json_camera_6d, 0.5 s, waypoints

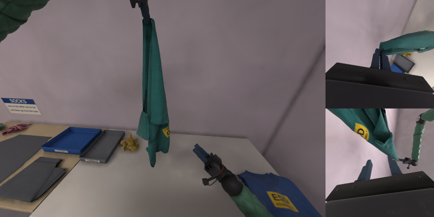R 170 201 546, -69 -68 26, -40 6 -91, 45. L -60 -341 410, 8 22 97, -8 97 -21, 4. Base. Head 6 26. Camera 759, 0 -90 -44
{"right": {"position": [0.170, 0.201, 0.546], "rotation": [-0.603, 0.733, 0.315, -0.402, 0.061, -0.914], "gripper": 0.045}, "left": {"position": [-0.060, -0.341, 0.410], "rotation": [0.994, 0.055, -0.098, -0.075, 0.975, -0.210], "gripper": 0.004}, "base": [0.000, 0.000, 0.000], "head": [0.101, 0.450]}

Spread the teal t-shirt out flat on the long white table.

{"right": {"position": [0.172, 0.201, 0.546], "rotation": [-0.603, 0.733, 0.315, -0.402, 0.062, -0.914], "gripper": 0.045}, "left": {"position": [-0.057, -0.342, 0.408], "rotation": [0.994, 0.057, -0.098, -0.076, 0.976, -0.206], "gripper": 0.000}, "base": [0.000, 0.000, 0.000], "head": [0.100, 0.451]}
